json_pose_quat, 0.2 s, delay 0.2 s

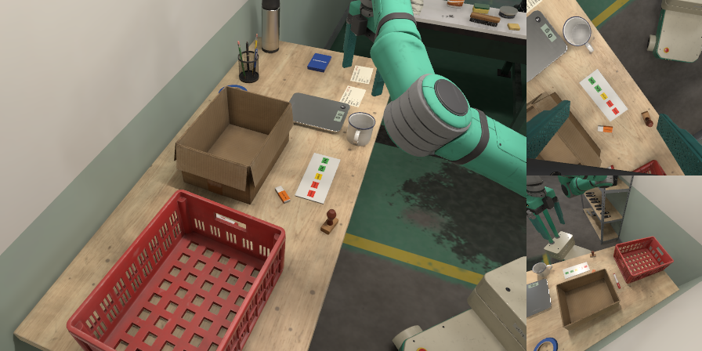R 278 -511 370, 0 0 -100, 0 100 0, 125. Camera 854 217 953, -27 -64 -72, -92 39 0
{"arm": {"position": [0.278, -0.511, 0.370], "rotation": [0.000, 0.000, -1.000, 0.000], "gripper": 0.125}}

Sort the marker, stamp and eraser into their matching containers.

{"arm": {"position": [0.301, -0.510, 0.343], "rotation": [-0.002, 0.074, -0.997, 0.008], "gripper": 0.109}}
